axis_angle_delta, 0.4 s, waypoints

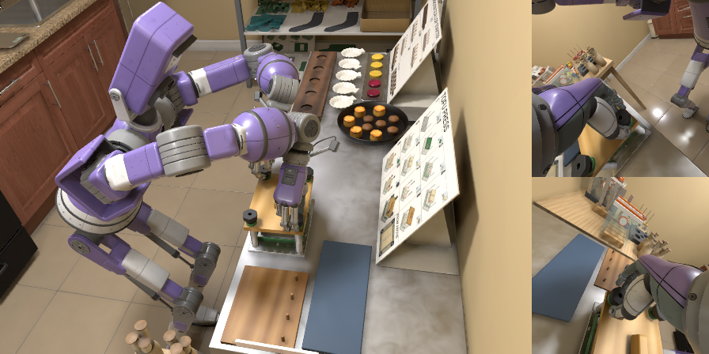R 543 -161 130, 0 0 -100, -17 -99 0, 43, tips 15 18 124, 24 75 125, 6 75 125, -10 40 66. L 421 14 130, 0 -1 -100, 32 95 -1, 32, tips 16 -22 125, 24 -70 126, 6 -70 125, -10 -40 66. Base. Camera 727 -914 936, -24 72 -65, 97 23 -10

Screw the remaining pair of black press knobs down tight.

right position: 0.0 0.0 0.0; rotation: 0.01 -0.08 -1.00 0.5; gripper: 4.3; thumb: 0.0 0.0 0.0; index: 0.0 -0.1 0.0; middle: 0.0 0.0 0.0; ring: 0.0 0.0 0.0
left position: 0.0 0.0 0.1; rotation: 0.02 -0.02 -1.00 1.8; gripper: 1.5; thumb: 0.1 -2.0 -0.6; index: -0.1 0.9 -0.2; middle: 0.0 0.7 -0.3; ring: 0.0 0.0 -0.3
base: 0.0 0.1 0.0
